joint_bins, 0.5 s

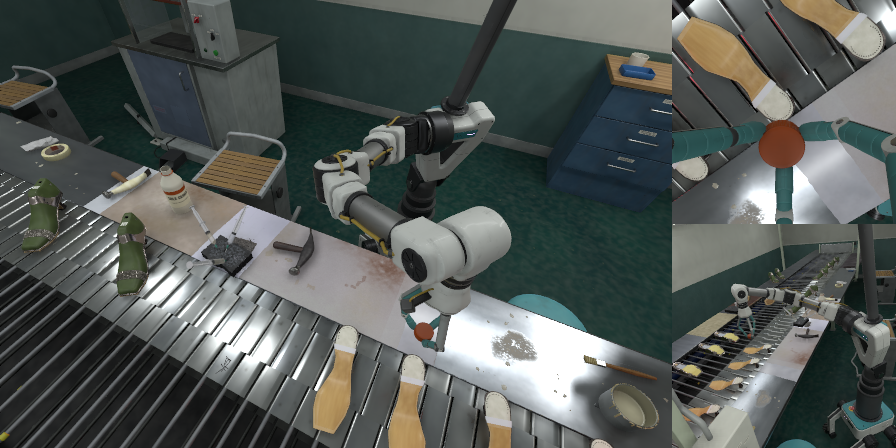R joints 122 53 -88 62 -88 111 29, 650 -406 1002, 0 -1 -100, -94 34 0, 30, tips 0 -23 199, 18 10 199, -18 11 199. Torso joints 193. Base. Camera 866 -678 1631, -64 22 -73, 30 95 2

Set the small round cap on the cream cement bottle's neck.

128 129 128 128 128 128 127 23 128 128 128 128 128 128 127 127 128 128 130 125 121
